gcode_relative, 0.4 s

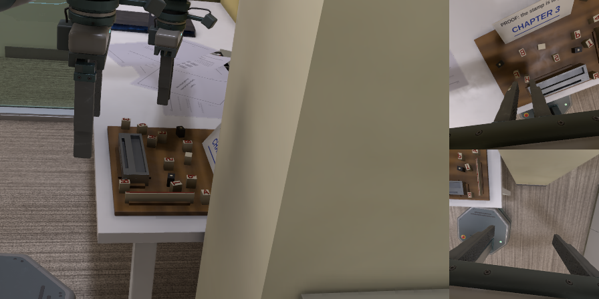R 334 -403 273, 0 0 -100, 0 -100 0, 128. L 463 56 140, 0 0 -100, -15 -99 0, 24. Camera 404 -1240 686, 15 88 -45, 99 -10 13

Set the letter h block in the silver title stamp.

T2 G91 G1 X-15.5 Y-3.0 Z-42.2
